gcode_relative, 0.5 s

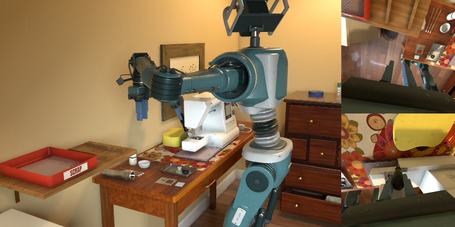R 520 -300 949, -29 -15 -95, 23 -97 9, 25. L 359 328 1095, 1 0 -100, 1 -100 0, 24. Base. Camera -365 1397 1382, 48 -85 -21, -87 -49 -2

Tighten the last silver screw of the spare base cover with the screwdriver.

T1 G91 G1 X-1.6 Y-0.3 Z-3.4 A0.1 B0.2 C0.2 S0.3
T2 G91 G1 X0.0 Y0.0 Z0.0 A0.0 B0.0 C0.0 S24.8
